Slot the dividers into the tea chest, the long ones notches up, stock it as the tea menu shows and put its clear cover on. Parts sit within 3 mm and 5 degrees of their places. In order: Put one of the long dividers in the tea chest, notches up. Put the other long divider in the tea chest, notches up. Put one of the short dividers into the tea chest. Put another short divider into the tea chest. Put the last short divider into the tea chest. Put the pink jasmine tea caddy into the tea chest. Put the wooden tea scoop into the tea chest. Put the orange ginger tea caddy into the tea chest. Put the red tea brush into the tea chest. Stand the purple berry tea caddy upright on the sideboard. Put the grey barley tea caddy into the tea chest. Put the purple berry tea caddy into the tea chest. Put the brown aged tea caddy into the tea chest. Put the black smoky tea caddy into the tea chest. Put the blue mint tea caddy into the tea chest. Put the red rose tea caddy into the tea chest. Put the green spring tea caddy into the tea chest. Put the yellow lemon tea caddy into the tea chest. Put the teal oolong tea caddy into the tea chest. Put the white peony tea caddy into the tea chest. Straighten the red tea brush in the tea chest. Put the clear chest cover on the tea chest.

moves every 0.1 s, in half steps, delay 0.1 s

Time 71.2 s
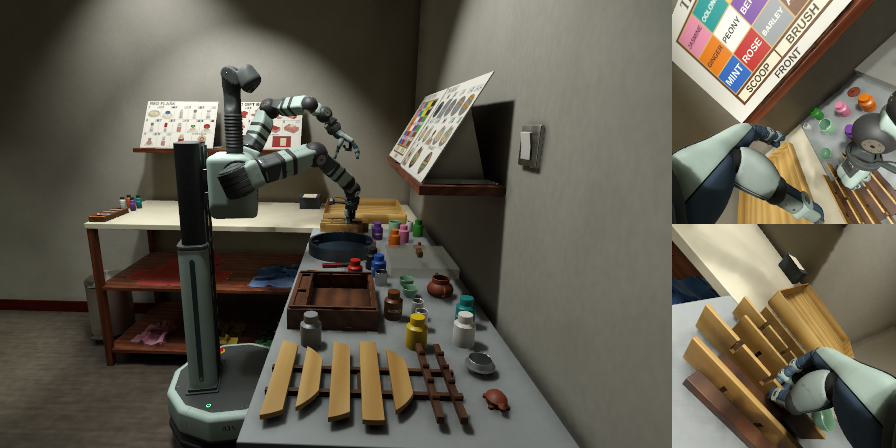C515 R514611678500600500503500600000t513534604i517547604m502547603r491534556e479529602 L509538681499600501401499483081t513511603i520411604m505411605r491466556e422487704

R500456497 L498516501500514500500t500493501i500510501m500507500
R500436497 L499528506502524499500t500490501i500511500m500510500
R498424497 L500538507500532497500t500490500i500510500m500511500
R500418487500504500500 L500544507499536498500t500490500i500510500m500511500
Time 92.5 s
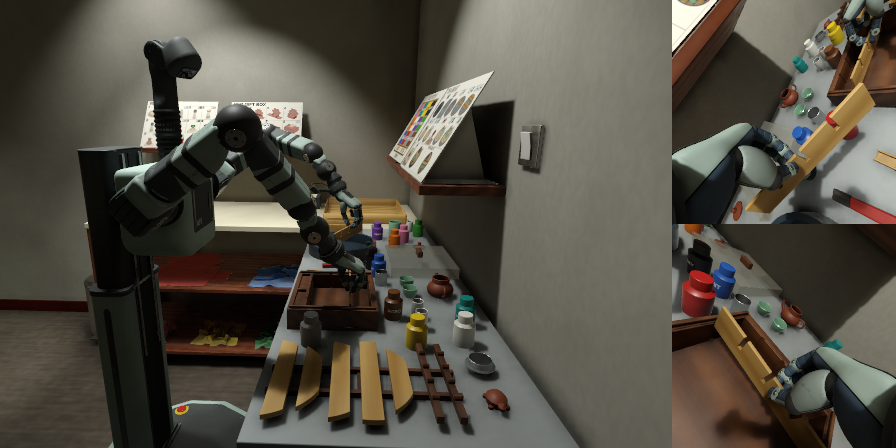C515 R509605487497598518599500517000t514534604i517548604m503545602r491534556e449505446 L510586566500600500411500545001t514463603i518451604m504450605r492466556e434514616

R499500508483500500500
R498504507
R496508505
R497512502
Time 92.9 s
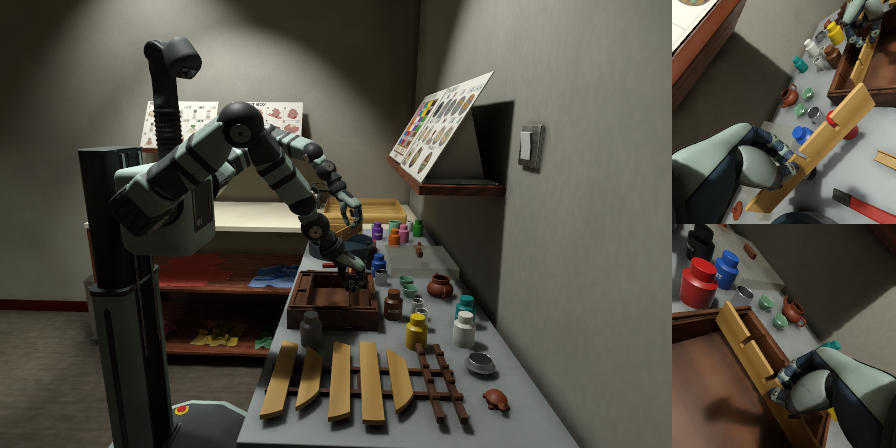C515 R509605487497600508599502516000t513534604i517548604m503545602r491534556e450504451 L510585566500600500411500545001t514463603i518451604m504450605r492466556e434514616

R497498500
R498496501
R498498501
hold
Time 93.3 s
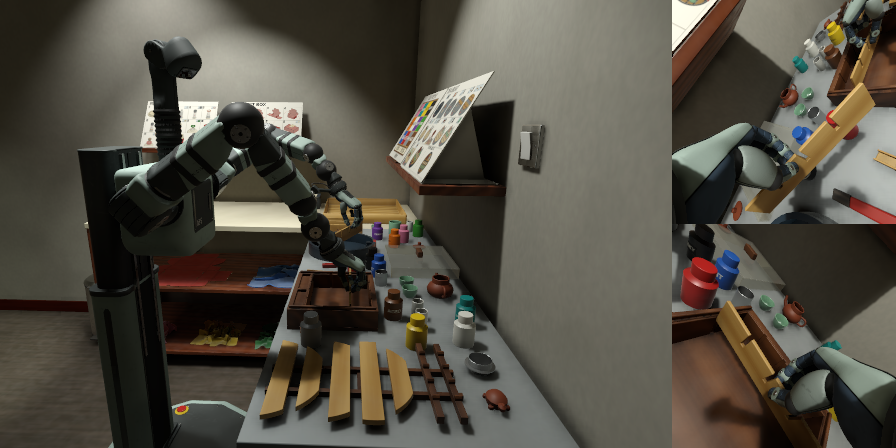C515 R509606487497600508599502516000t513534604i517548604m503545602r491534556e450504451 L510586566500600500411500545001t514463603i518451604m504450605r492466556e434514616

hold
hold
R498498504497500500500
R498496507488500501500
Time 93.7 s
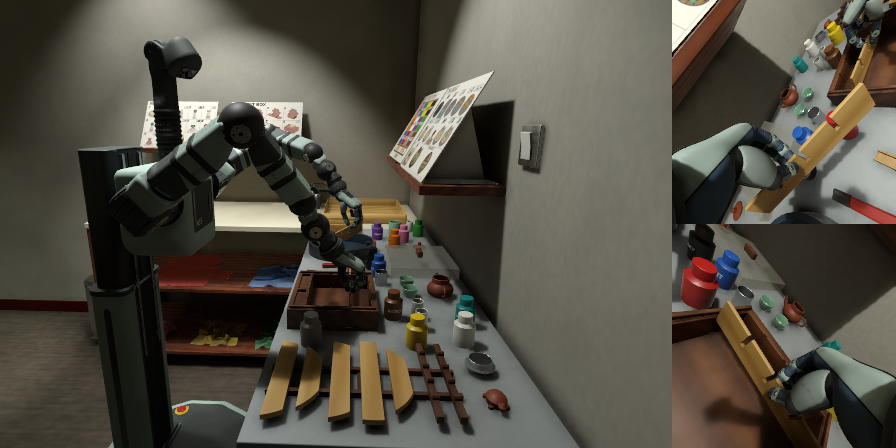C515 R509606487497600508599502516000t514534604i517548604m503545602r491534556e450504451 L510586566500600500411500545001t514463603i518451604m504450605r492466556e434514616

R497496510481500502500
R499500508
R498506507
R498510501
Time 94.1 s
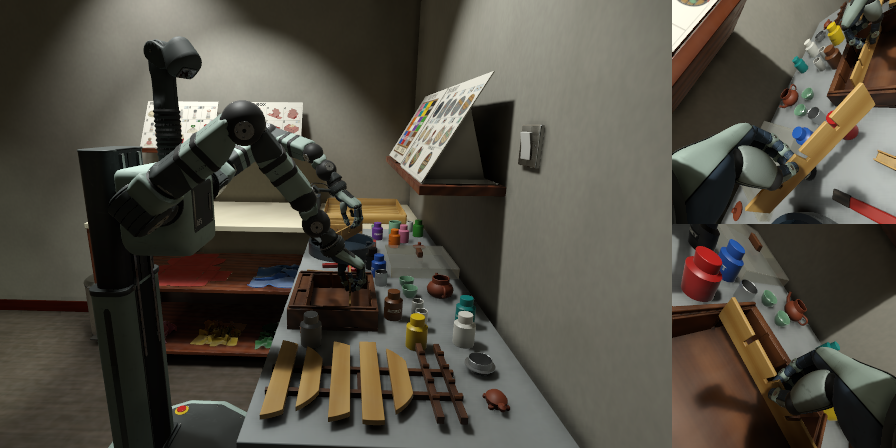C515 R509606488496600499599504516000t513534604i517548604m503545602r491534556e450503457 L510586566500600500411500545001t514463603i518451604m504450605r492466556e434514616

R497514500500498500500
R497498500500500500500
hold
hold
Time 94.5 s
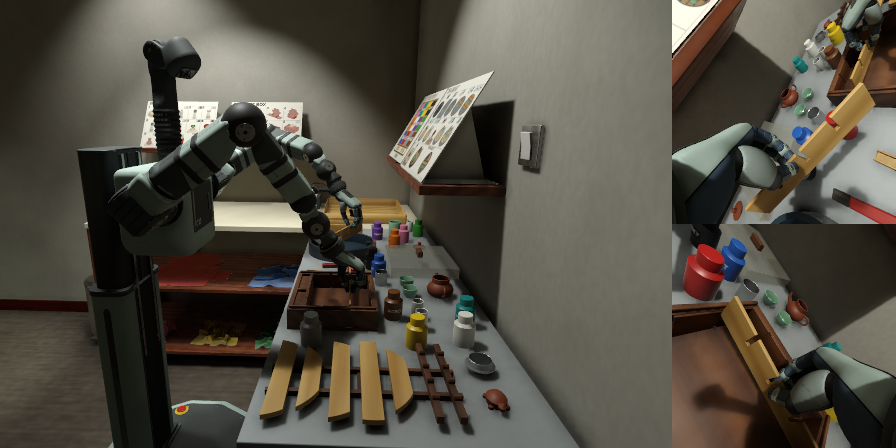C515 R509606488496600499599504516000t513534604i517548604m503545602r491534556e450503457 L510586566500600500411500545001t514463603i518451604m504450605r492466556e434514616

hold
hold
hold
R498498501494498499500
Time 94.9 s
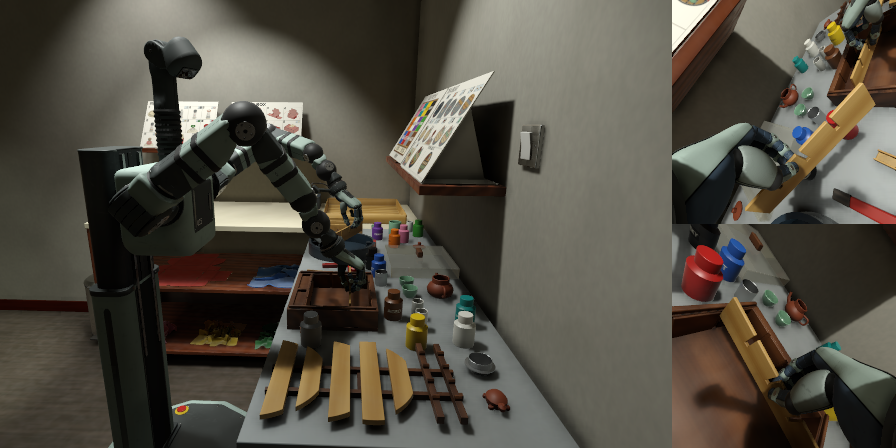C515 R509606488496600499599504516000t513534604i517548604m503545602r491534556e450503457 L510585566500600500411500545001t514463603i518451604m504450605r492466556e434514616

R498498504486498501500
R498498504483500500500
R498504504
R497508502
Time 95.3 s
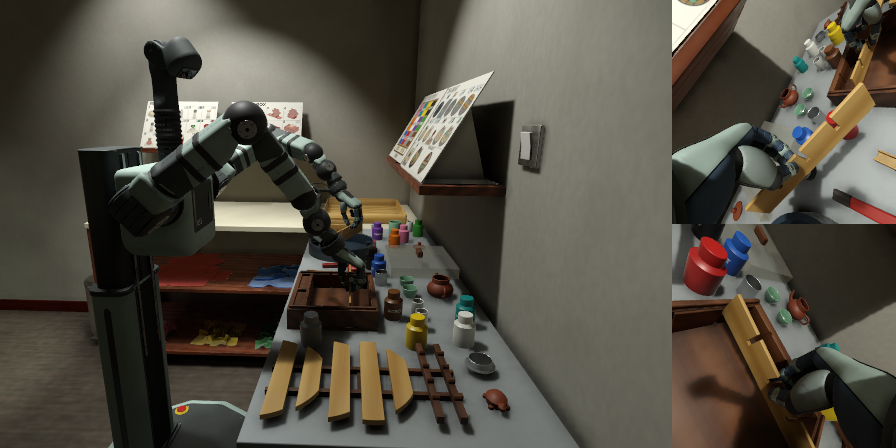C515 R509606488496599490599505516000t513534604i517548604m503545602r491534556e449503463 L510586566500600500411500545001t514463603i518451604m504450605r492466556e434514616

R497512500
R496514501
R499498498
R499494498
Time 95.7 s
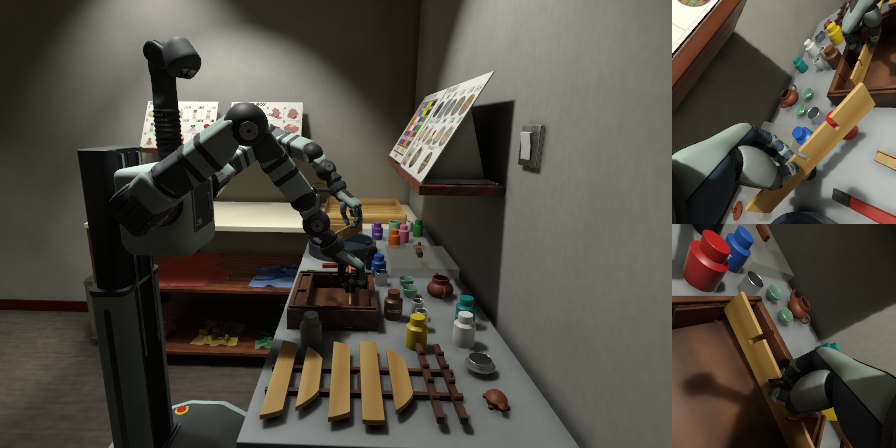C515 R509607488497599490599505516000t513534604i517548604m503545602r491534556e450504463 L510585566500600500411500545001t514463603i518451604m504450605r492466556e434514616

hold
R497498500
hold
hold
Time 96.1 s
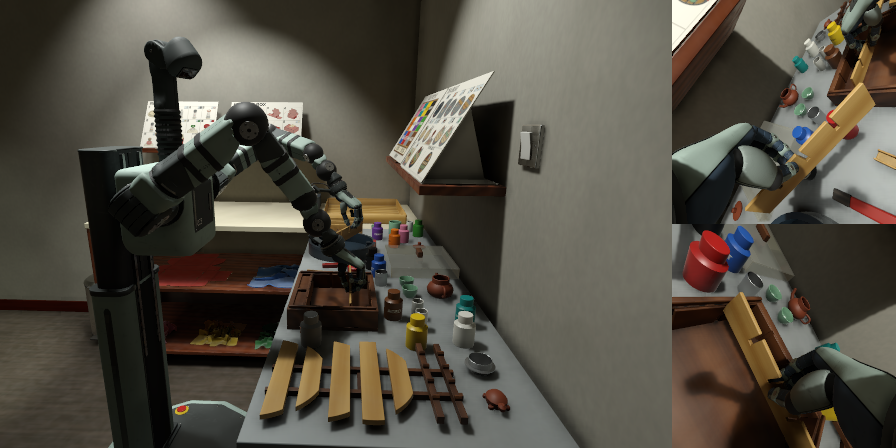C515 R509606488496599490599505516000t513534604i517548604m503545602r491534556e449503463 L510586566500600500411500545001t514463603i518451604m504450605r492466556e434514616

R497488500
R497474500
R497464500
R497464500
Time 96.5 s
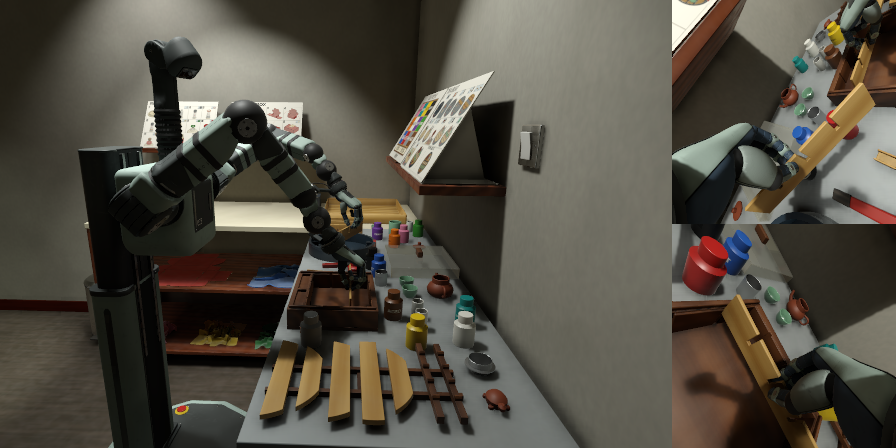C515 R509603488496599490599505516000t514534604i517548604m503545602r491534556e447501463 L510586566500600500411500545001t514463603i518451604m504450605r492466556e434514616

R497472500496500501500
R499482498493500500500
R500494500490500500500
R498502501488500501500
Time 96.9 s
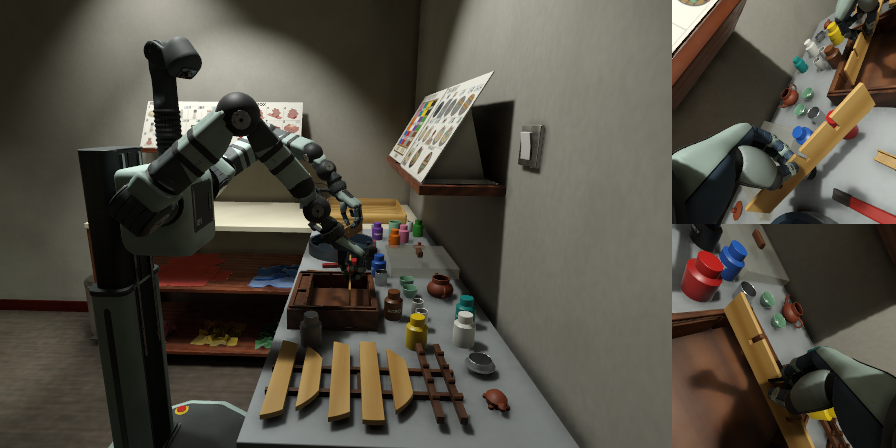C515 R509598489496599487599506515000t514534604i517548604m503545602r491534556e445498465 L510586566500600500411500545001t514463603i518451604m504450605r492466556e434514616

hold
hold
hold
hold
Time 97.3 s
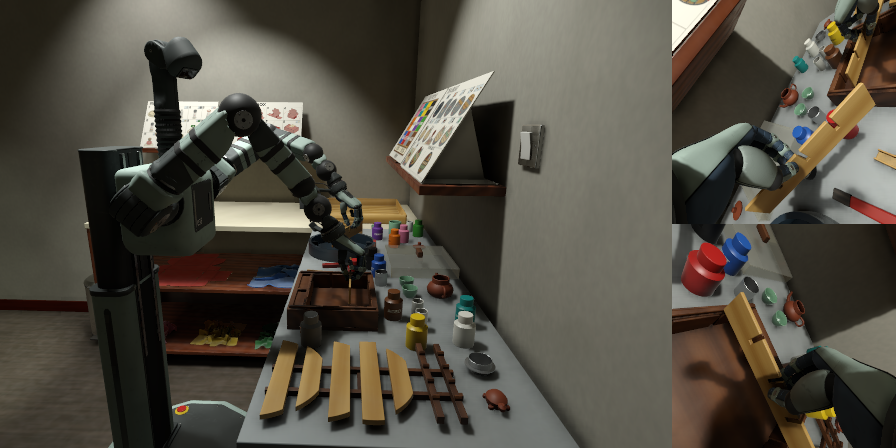C515 R508599489495598482599508515000t514534604i517548604m503545602r491534556e445499467 L510586566500600500411500545001t514463603i518451604m504450605r492466556e434514616

hold
R499500498500498500500
R499502496
R499504496499498498500
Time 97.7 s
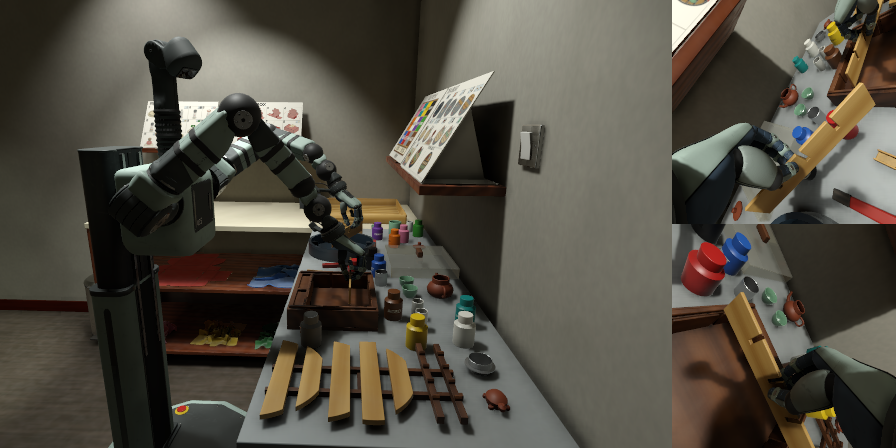C515 R509599489495598482598508516000t514534604i517548604m503545602r491534556e445499467 L510586566500600500411500545001t514463603i518451604m504450605r492466556e434514616

R499508496
R498510497
R496510498
R497510500
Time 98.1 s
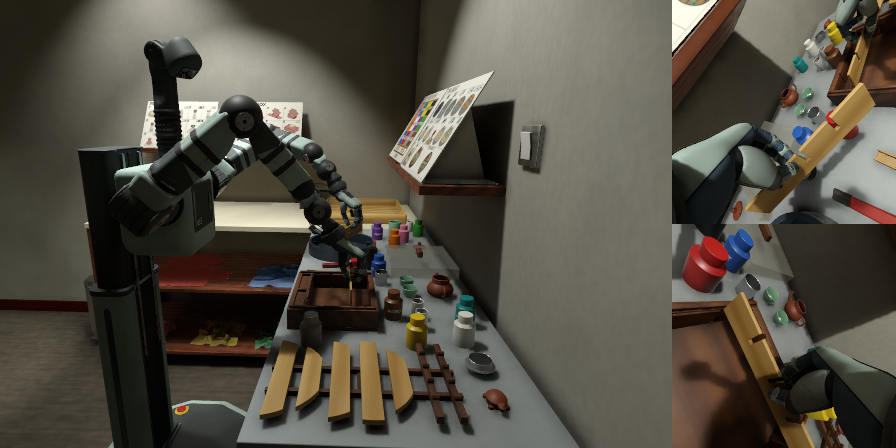C515 R509601488496598482598507517000t514534604i517548604m503545602r491534556e446500468 L510586566500600500411500545001t514463603i518451604m504450605r492466556e434514616

R499510498
R499510498502500499500
R496510498
R496510498
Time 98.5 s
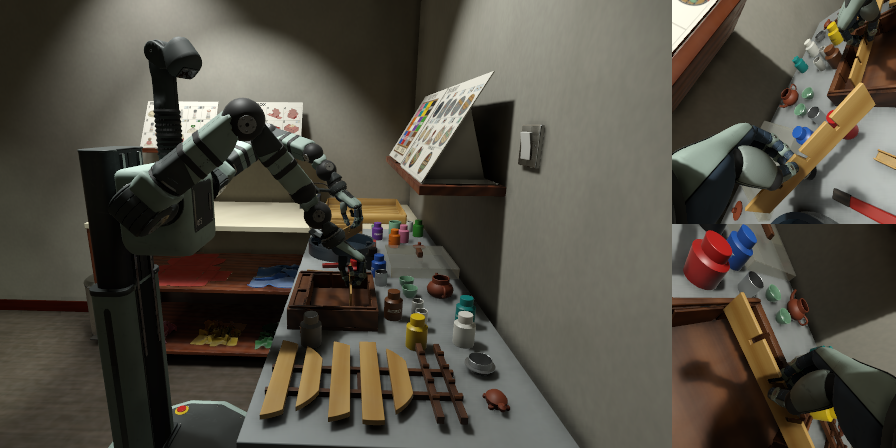C515 R509603488496598482598507517000t514534604i517548604m503545602r491534556e447502468 L510586566500600500411500545001t514463603i518451604m504450605r492466556e434514616

R499510498
R499510498
R496510498
R496510498
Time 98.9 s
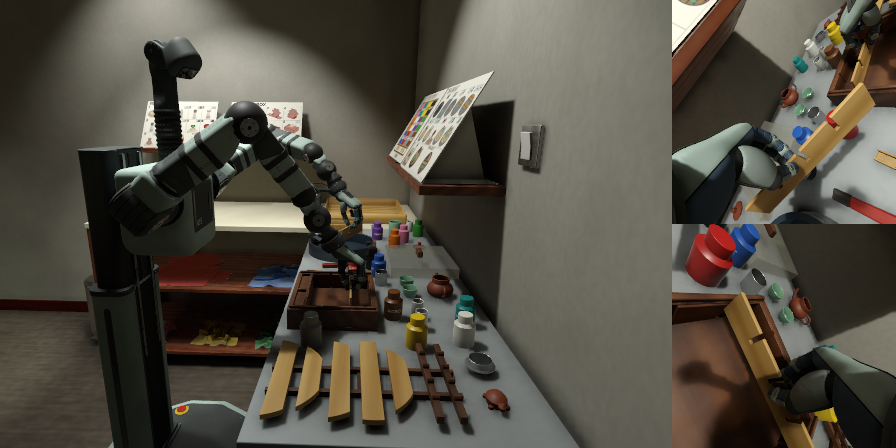C515 R509606488496598482598507517000t514534604i517548604m503545602r491534556e449503468 L510586566500600500411500545001t514463603i518451604m504450605r492466556e434514616

R499510498
R499510498
R498510497
R496510498
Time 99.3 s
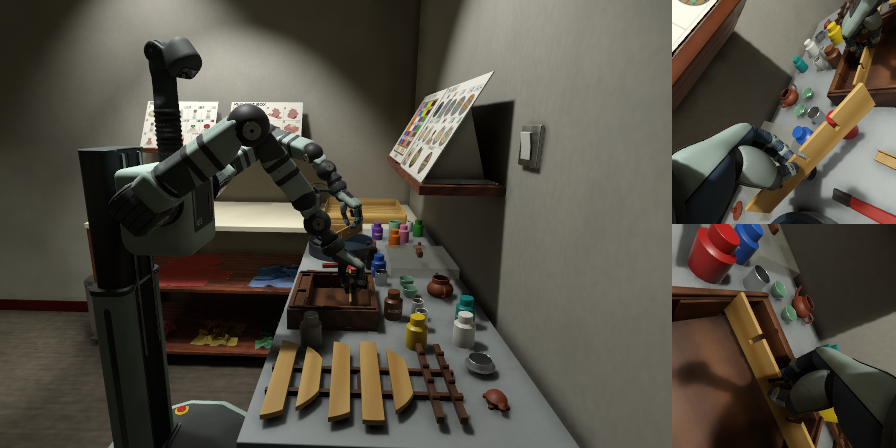C515 R509608488496598482598507517000t514534604i517548604m503545602r491534556e450505468 L510586566500600500411500545001t514463603i518451604m504450605r492466556e434514616

R497510500
R497510500
R499510498
R499510498
